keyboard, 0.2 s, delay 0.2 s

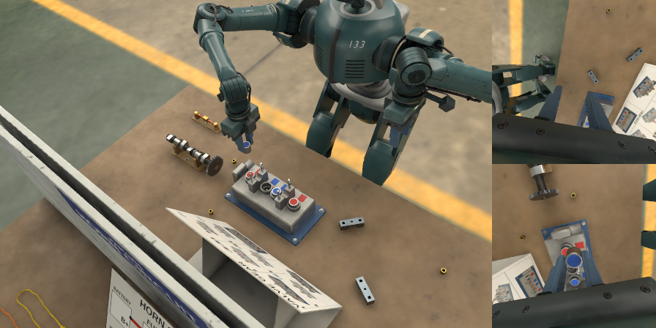R -137 956 888, 0 100 0, 67 0 74, 26. L 258 826 745, -1 100 0, -67 -1 -74, 40. Base. Camera 1141, -11 76 64, 99 14 0

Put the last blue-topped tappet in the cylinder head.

R> d17 f16 s29 x26
